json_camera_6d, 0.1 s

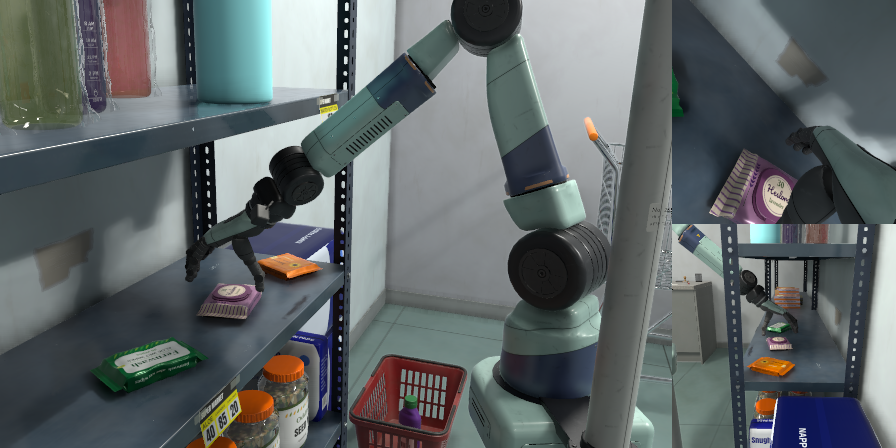R -196 100 1119, -8 93 37, -98 -15 16, 96, tips 15 -17 119, 21 110 122, 4 110 123, -12 112 119, -27 106 101. Camera 1284, 2 -96 -27
{"arm": {"position": [-0.196, 0.100, 1.119], "rotation": [-0.201, 0.347, -0.916, -0.976, -0.152, 0.157], "gripper": 0.096, "thumb": [0.015, -0.017, 0.119], "index": [0.021, 0.110, 0.122], "middle": [0.004, 0.110, 0.123], "ring": [-0.012, 0.112, 0.119], "little": [-0.027, 0.106, 0.101]}}

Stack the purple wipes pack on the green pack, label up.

{"arm": {"position": [-0.193, 0.094, 1.135], "rotation": [-0.163, 0.376, -0.912, -0.983, -0.139, 0.118], "gripper": 0.096, "thumb": [0.015, -0.016, 0.120], "index": [0.021, 0.109, 0.122], "middle": [0.004, 0.110, 0.122], "ring": [-0.012, 0.112, 0.119], "little": [-0.028, 0.109, 0.099]}}
